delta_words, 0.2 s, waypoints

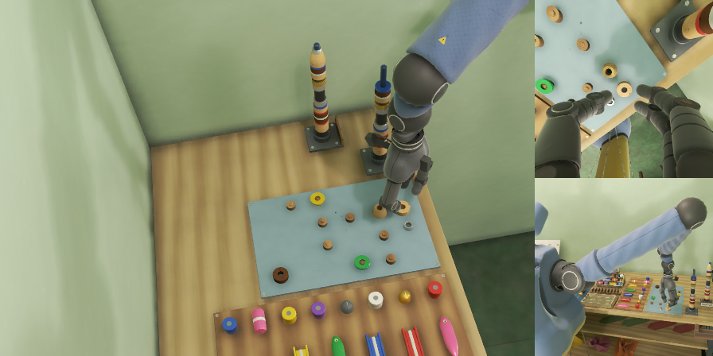R 161 1159 798, 1 100 1, 60 -2 80, 37, tips 0 -31 177, 15 30 178, -15 29 178. Base. Camera 1220, -9 80 60, 99 11 0

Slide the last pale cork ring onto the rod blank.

R left 1 down 6 tipaway 0 open 1t500500500i500500500m500500500 B500500500
